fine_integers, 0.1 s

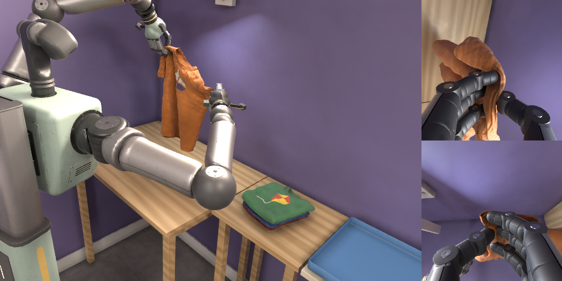R 563 -315 421, 86 51 4, 3 2 -100, 0, tips 0 -4 142, 23 3 145, 0 13 148, -23 3 145. L 613 -35 537, 54 -11 -83, 83 -9 55, 0, tips 0 5 143, 23 -2 144, 0 -12 148, -23 -2 144. Base. Camera -514 -851 788, 80 41 -43, 48 -87 6
56297,-31451,42099,-13829,7890,-8187,0,0,-408,14237,2303,331,14482,0,1304,14847,-2303,336,14506,61251,-3456,53735,19752,17417,4849,0,0,463,14294,2303,-154,14363,0,-1245,14776,-2303,-240,14428,0,0,0

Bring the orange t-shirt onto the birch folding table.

56402,-30876,41680,-13825,7889,-8193,477,0,-1308,14637,2303,931,14681,0,804,14647,-2303,936,14706,61243,-3448,53751,19750,17418,4845,0,0,-430,13826,2303,-138,14364,0,-44,14352,-2303,-194,14368,6,10,2
